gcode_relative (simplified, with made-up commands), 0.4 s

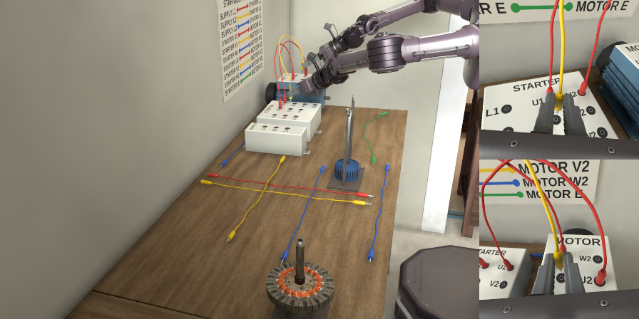R 700 -224 202, 86 16 -49, 18 -98 0, 11. L 700 -24 145, 82 -30 -49, -33 -94 1, 11. Base. Camera 274 1588 667, 34 -84 -43, -93 -35 -5

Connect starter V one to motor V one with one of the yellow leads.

T1 G91 G1 X0.3 Y0.1 Z-1.3 A0.0 B0.0 C0.0 S0.0
T2 G91 G1 X0.2 Y-0.1 Z-0.4 A0.0 B0.0 C0.0 S0.0
